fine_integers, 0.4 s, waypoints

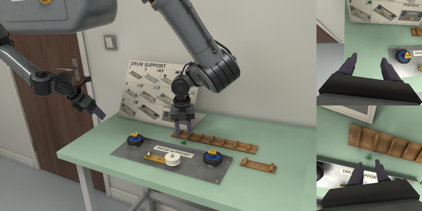R 332 -213 50, 0 0 -100, 37 -93 0, 36. L 250 157 123, 54 -16 -83, -28 -96 0, 70. Base. Camera -599 -604 608, 81 43 -39, 44 -89 -8
33168,-21269,4965,-30843,-5913,47,3576,24988,15716,12315,28952,-4123,8926,6987,0,0,0

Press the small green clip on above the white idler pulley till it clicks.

33158,-21255,2204,-30840,-5865,50,3576,24990,15713,12318,28951,-4122,8925,6987,1,3,0
